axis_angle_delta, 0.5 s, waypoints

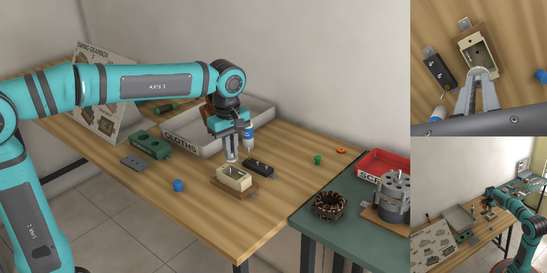R 558 -160 110, 1 0 -100, -97 24 -1, 11. Camera -139 -850 762, 57 64 -52, 71 -70 -9

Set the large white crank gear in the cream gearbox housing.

position: -0.9 0.0 -1.0; rotation: 0.09 0.17 0.98 2.5; gripper: 0.8
